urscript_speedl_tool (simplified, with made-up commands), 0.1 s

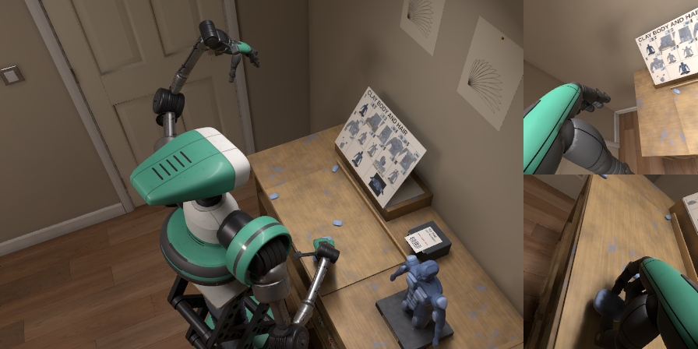R 83 1604 996, 0 100 -1, -5 1 100, 16, tips 17 25 107, 17 67 107, 6 44 64, -10 41 58, -21 40 52. L -148 1004 1391, 0 100 0, -74 0 -68, 96, tips 15 12 123, 21 -106 124, 4 -106 125, -13 -107 122, -28 -104 102. Base. Camera 1633, -6 74 67, 100 9 0

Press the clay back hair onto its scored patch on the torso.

right: speedl(in_tool([-0.109, -0.045, -0.119, 0.49, 0.37, -0.11]), a=5)
right: rq_move(252)
right: set_thumb([0.000, 0.000, 0.000])
right: set_index([0.000, 0.000, 0.000])
right: set_middle([0.000, 0.000, 0.000])
right: set_ring([0.000, 0.000, 0.000])
right: set_little([0.000, 0.000, 0.000])
left: speedl(in_tool([0.000, 0.000, 0.000, 0.00, 0.00, 0.00]), a=5)
left: rq_move(0)
left: set_thumb([0.000, 0.000, 0.000])
left: set_index([0.000, 0.000, 0.000])
left: set_middle([0.000, 0.000, 0.000])
left: set_ring([0.000, 0.000, 0.000])
left: set_little([0.000, 0.000, 0.000])
set_base([0.000, 0.000, 0.00])
